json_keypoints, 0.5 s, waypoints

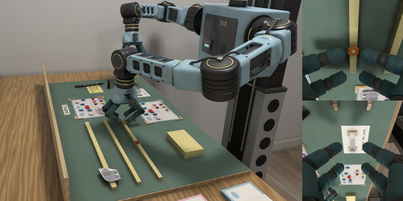R 337 -278 132, -1 26 -97, -100 0 0, 28, tips 19 -22 131, 19 22 131, -19 22 131, -19 -22 131. L 480 41 20, 0 -9 -100, 100 0 0, 18, tips 19 17 109, 19 -17 109, -19 -16 109, -19 17 109. Base. Camera 737 875 451, -36 -85 -37, -93 37 5
{"right": {"points": [337.8, -309.1, 247.6, 361.3, -277.9, 131.6, 313.2, -278.2, 131.8], "thumb": [18.8, -22.3, 131.3], "index": [18.6, 22.0, 131.0], "middle": [-18.6, 21.7, 131.3], "ring": [-18.6, -21.7, 131.3]}, "left": {"points": [480.2, 51.6, 139.1, 499.2, 41.3, 19.6, 461.7, 41.2, 19.5], "thumb": [18.6, 16.8, 109.3], "index": [18.6, -16.9, 109.5], "middle": [-18.6, -16.1, 108.6], "ring": [-18.6, 16.8, 109.4]}, "base": [0.0, 0.0, 0.000]}

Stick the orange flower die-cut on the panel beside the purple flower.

{"right": {"points": [337.8, -308.9, 247.7, 361.2, -277.7, 131.6, 313.2, -277.9, 131.8], "thumb": [18.8, -22.7, 131.5], "index": [18.6, 21.7, 130.9], "middle": [-18.6, 21.6, 131.4], "ring": [-18.6, -21.6, 131.3]}, "left": {"points": [480.1, 51.4, 138.7, 493.3, 41.1, 19.2, 467.5, 41.0, 19.1], "thumb": [18.6, 9.8, 109.3], "index": [18.6, -10.2, 109.5], "middle": [-18.6, -9.7, 109.4], "ring": [-18.6, 10.1, 109.4]}, "base": [0.0, 0.1, 0.000]}
